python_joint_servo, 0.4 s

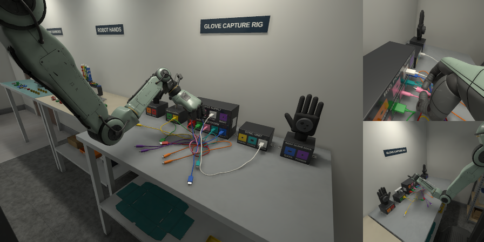R joints -2 20 100 -41 -98 91, 672 -122 111, 42 -5 -91, -9 -100 1, 0, tips 22 44 129, 25 66 131, 8 54 76, -13 52 67. Torso joints 605. Base. Camera -70 -559 467, 74 53 -40, 59 -81 1
arm.servo_j([-0.026, 0.353, 1.744, -0.707, -1.708, 1.594])
arm.gripper.move(0.000)
arm.move_thumb(0.022, 0.044, 0.129)
arm.move_index(0.025, 0.066, 0.131)
arm.move_middle(0.008, 0.054, 0.076)
arm.move_ring(-0.013, 0.052, 0.067)
torso.move(0.605)
base.move(0.000, 0.000, 0.000)

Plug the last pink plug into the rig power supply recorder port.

arm.servo_j([-0.027, 0.373, 1.712, -0.681, -1.669, 1.583])
arm.move_thumb(0.024, 0.060, 0.121)
arm.move_index(0.028, 0.051, 0.122)
arm.move_middle(0.008, 0.055, 0.075)
arm.move_ring(-0.013, 0.052, 0.066)
